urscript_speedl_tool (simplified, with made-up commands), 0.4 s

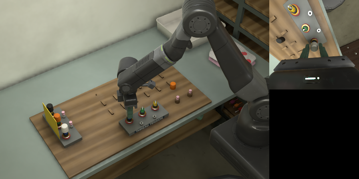R -25 1217 1105, 0 100 0, 16 0 -99, 34. Base. Camera 2091, 0 70 71, 100 0 0

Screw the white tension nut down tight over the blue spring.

speedl(in_tool([0.000, 0.000, 0.001, -0.01, 0.01, -2.09]), a=5)
rq_move(177)
set_base([0.000, 0.000, 0.000])
